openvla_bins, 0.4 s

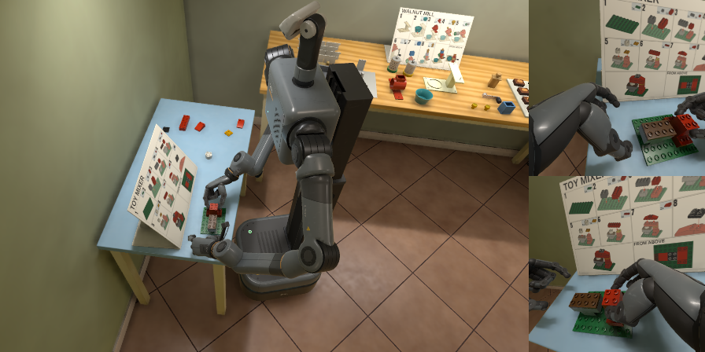R -210 123 1500, -9 99 8, -99 -10 13, 17, tips 18 22 123, 25 67 125, 6 45 64, -14 43 57. L -231 242 1396, -2 -4 100, 100 -9 2, 45, tips 17 -4 122, 27 -88 123, 6 -44 75, -13 -40 67. Base. Camera 1328, 7 -61 -79

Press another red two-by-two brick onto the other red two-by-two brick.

128 115 121 128 127 127 70 128 122 128 129 135 128 128 128 131 128 127 130 128 128 128 128 128 128 121 128 128 128 128 128 128 128 128 128 128 128 128 128 128 128
